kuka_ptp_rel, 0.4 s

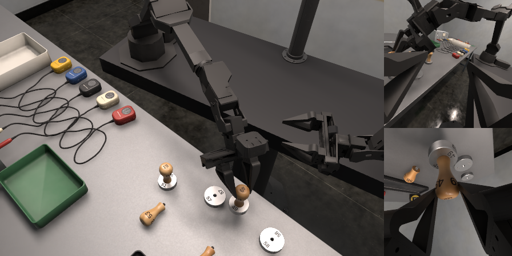R joints 58 45 57 -9 36 8, 440 99 120, 44 52 -73, -80 59 -6, 33. L joints 45 6 150 153 68 11, 283 129 179, 35 -94 0, -94 -35 0, 66. Camera 796 194 756, -54 -35 -76, -53 85 -1

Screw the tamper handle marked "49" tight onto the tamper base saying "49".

R: PTP_REL {A1 -0.19, A2 6.18, A3 -3.99, A4 3.27, A5 -2.68, A6 -4.01}
R: GRIP(23.2)
